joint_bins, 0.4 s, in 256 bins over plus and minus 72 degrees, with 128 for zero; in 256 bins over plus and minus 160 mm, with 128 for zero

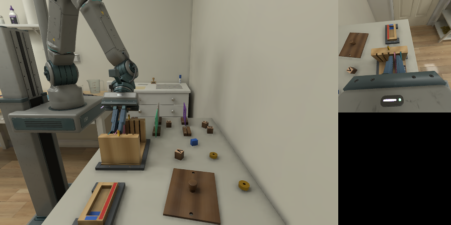R joints 42 27 19 130 -93 48 -35, 404 -325 105, 1 -72 -69, -100 -1 0, 9. Torso joints 529. Base. Camera 564 -781 316, -1 95 -32, 100 1 1

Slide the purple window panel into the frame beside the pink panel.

121 122 133 123 147 134 115 22 128 128 128 128
